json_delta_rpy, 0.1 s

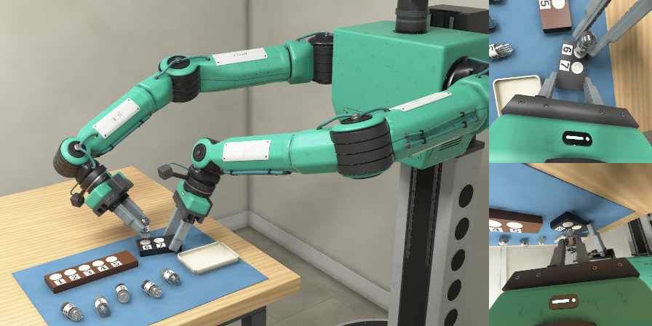R 698 -188 60, -42 62 -66, -83 -56 0, 20. L 643 -153 19, 44 -17 -88, -36 -93 0, 54. Camera 1298 940 680, -58 -73 -36, -78 62 -1

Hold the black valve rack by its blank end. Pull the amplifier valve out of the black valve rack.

{"right": {"position": {"x": 0.0, "y": -0.1, "z": 4.8}, "grip": 0.00}, "left": {"grip": 0.35}}
